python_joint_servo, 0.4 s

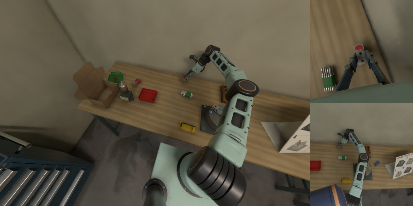R joints 24 91 86 49 -69 76 -63, 715 106 881, 3 37 -93, 100 -9 0, 30. Torso joints 390. Base. Camera -12 157 1513, 52 17 -84, 31 -95 0
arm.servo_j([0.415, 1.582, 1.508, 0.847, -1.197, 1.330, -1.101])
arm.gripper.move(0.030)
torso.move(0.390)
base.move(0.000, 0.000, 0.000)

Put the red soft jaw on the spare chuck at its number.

arm.servo_j([0.515, 1.451, 1.513, 1.144, -1.223, 1.301, -0.656])
arm.gripper.move(0.000)
torso.move(0.394)
